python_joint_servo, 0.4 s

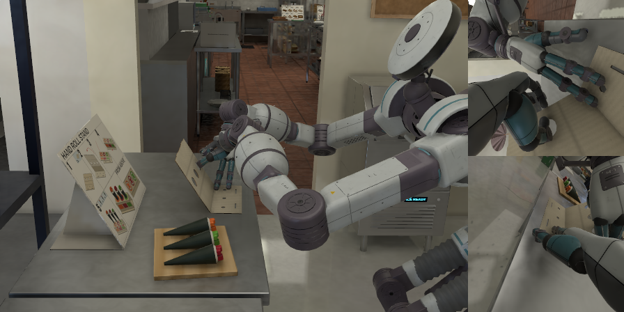R joints 79 48 -31 101 84 -88 -46, 728 -263 -7, 7 -9 -99, 17 98 -8, 58, tips 89 108 107, 47 179 117, 8 194 120. L joints 104 22 -71 104 36 -54 -25, 829 -159 86, 81 1 -59, -1 100 1, 7, tips 21 -39 133, 31 -78 136, 9 -55 79. Torso joints 282. Base. Camera 673 1485 660, 2 -95 -31, -100 -3 2
right.servo_j([1.381, 0.832, -0.546, 1.769, 1.458, -1.530, -0.802])
right.gripper.move(0.058)
right.move_thumb(0.089, 0.108, 0.107)
right.move_index(0.047, 0.179, 0.117)
right.move_middle(0.008, 0.194, 0.120)
left.servo_j([1.823, 0.392, -1.234, 1.814, 0.626, -0.938, -0.441])
left.gripper.move(0.007)
left.move_thumb(0.021, -0.039, 0.133)
left.move_index(0.031, -0.078, 0.136)
left.move_middle(0.009, -0.055, 0.079)
torso.move(0.282)
base.move(0.000, 0.000, 0.000)

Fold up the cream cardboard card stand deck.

right.servo_j([1.423, 0.818, -0.624, 1.761, 1.366, -1.597, -0.765])
right.gripper.move(0.045)
right.move_index(0.046, 0.183, 0.109)
right.move_middle(0.011, 0.166, 0.147)
left.servo_j([1.774, 0.412, -1.244, 1.945, 0.398, -0.967, -0.390])
left.gripper.move(0.000)
left.move_thumb(0.027, -0.058, 0.123)
left.move_index(0.031, -0.058, 0.124)
left.move_middle(0.009, -0.056, 0.079)
